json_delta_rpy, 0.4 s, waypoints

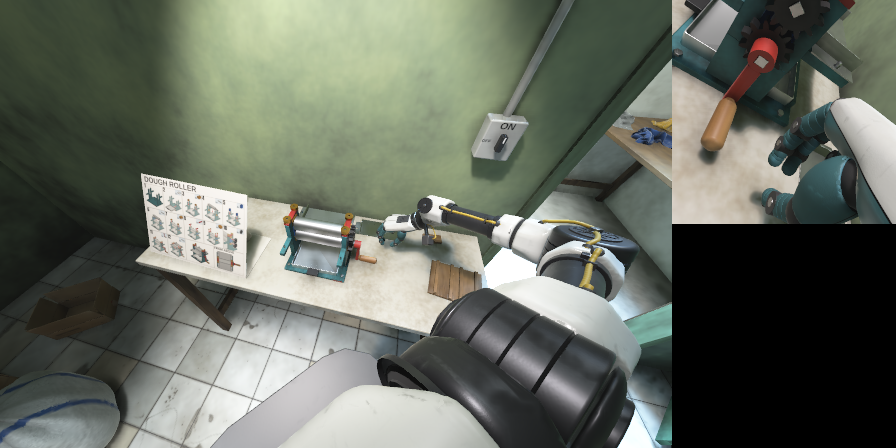R 372 -488 78, 10 7 -99, 82 55 12, 18, tips 15 30 125, 23 63 125, 7 63 125, -10 40 66, -21 39 60. Base. Head -34 47. Camera 56 -51 720, 56 -38 -73, -56 -83 0

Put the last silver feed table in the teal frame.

{"arm": {"position": {"x": 0.5, "y": -0.1, "z": 0.1}, "rotation": {"roll": 0.3, "pitch": -0.2, "yaw": 0.1}, "thumb": {"thumb_x": -0.2, "thumb_y": -0.2, "thumb_z": 0.0}, "index": {"index_x": -0.1, "index_y": -0.4, "index_z": 0.0}, "middle": {"middle_x": 0.0, "middle_y": 0.2, "middle_z": 0.1}, "ring": {"ring_x": -0.1, "ring_y": 0.9, "ring_z": -1.0}, "little": {"little_x": 0.4, "little_y": -0.7, "little_z": -0.5}}, "base": {"forward": -17.5, "left": -21.8, "turn_left": 1.5}, "head": {"pan": 0.1, "tilt": -0.1}}
